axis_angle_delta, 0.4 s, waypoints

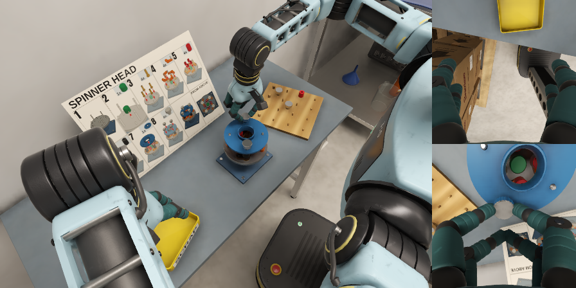R 436 -36 160, 7 -4 -100, 48 88 0, 17, tips 19 -16 129, 19 16 130, -19 5 126, -19 -3 125. L 351 389 316, 0 0 -100, 0 -100 0, 112, tips 19 66 131, 19 -66 131, -19 -66 131, -19 66 131. Base. Camera 184 406 739, 36 -44 -82, -82 -57 -5

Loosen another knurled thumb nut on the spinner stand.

right position: -0.2 2.0 0.2; rotation: 0.00 0.00 1.00 67.1; gripper: 0.2; thumb: -0.1 3.9 -2.9; index: 0.0 -5.3 -5.6; middle: 0.0 -4.0 -4.4; ring: 0.0 3.9 -4.4
left position: 0.0 0.0 0.0
base: 0.0 0.0 0.0
